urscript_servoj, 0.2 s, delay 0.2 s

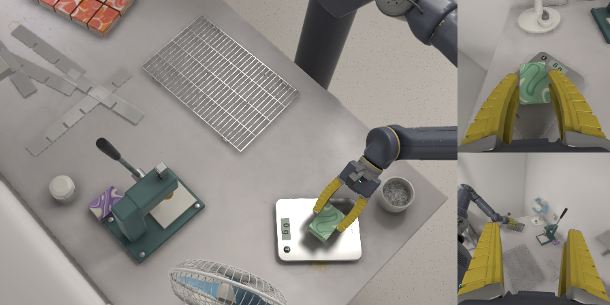R joints 93 41 -22 120 -99 91 -6, 407 -120 647, 31 91 -28, 95 -31 3, 110. L joints 44 100 -83 138 13 -61 -59, 422 555 88, 79 25 -56, 31 -95 0, 53. Camera 899 764 1488, -23 -32 -92, -85 52 3
servoj([1.6294, 0.7087, -0.3839, 2.0903, -1.7355, 1.5946, -0.1039]) # right
rq_move(0) # right
servoj([0.7648, 1.7478, -1.4442, 2.4038, 0.2232, -1.0689, -1.0252]) # left
rq_move(132) # left

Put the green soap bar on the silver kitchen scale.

servoj([0.7817, 1.7587, -1.4677, 2.4034, 0.2127, -1.0654, -1.0246]) # left
rq_move(153) # left
